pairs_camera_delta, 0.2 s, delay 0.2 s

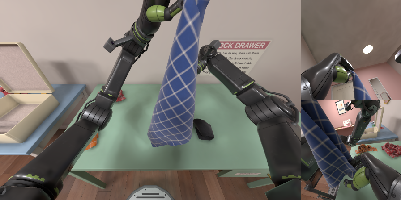R 120 -12 402, -9 99 -13, -99 -8 8, 46, tips 15 16 125, 21 77 125, 4 77 125, -12 78 122, -28 80 109. L 74 -181 171, 75 42 -51, 2 75 66, 0, tips 10 -49 120, 17 -55 125, 4 -56 126, -12 -49 122, -27 -51 109. Base. Head 0 42. Camera 733, 0 -74 -67

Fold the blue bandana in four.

R: position x=-1 y=+13 z=+6 grip=+1 thumb thumb_x=+0 thumb_y=+0 thumb_z=+0 index index_x=+0 index_y=+0 index_z=+0 middle middle_x=+0 middle_y=+0 middle_z=+0 ring ring_x=+0 ring_y=+0 ring_z=+0 little little_x=+0 little_y=+0 little_z=+0 | L: position x=+0 y=+0 z=+0 thumb thumb_x=+8 thumb_y=-22 thumb_z=-12 index index_x=+2 index_y=+18 index_z=-8 middle middle_x=+0 middle_y=+10 middle_z=-5 ring ring_x=+0 ring_y=+0 ring_z=+0 little little_x=+0 little_y=+0 little_z=+0 | base forward=+0 left=+0 turn_left=+0.0 | head pan=+0.2 tilt=+0.0
